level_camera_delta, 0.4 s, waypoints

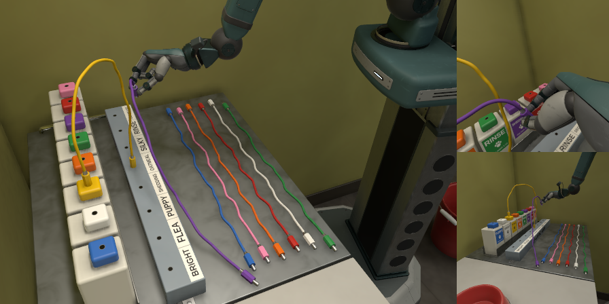R -212 487 832, -58 56 -59, -78 -17 61, 3, tips 13 34 124, 16 58 126, 7 45 63. Base. Camera 726, 1 64 77, 100 -1 0

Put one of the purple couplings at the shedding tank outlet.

R405501476474506504497t505521493i504481493m500500500 B500500500
